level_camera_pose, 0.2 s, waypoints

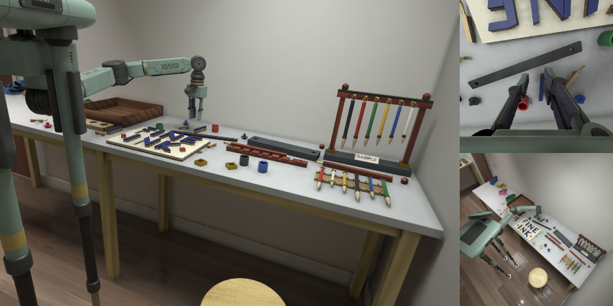R -140 341 1367, 0 100 -1, -87 1 50, 28. Base. Camera 1243, 3 36 93, 100 -8 0
R465585592500600499413501550028 B500500500

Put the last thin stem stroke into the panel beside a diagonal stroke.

R467589602500600500415500553028
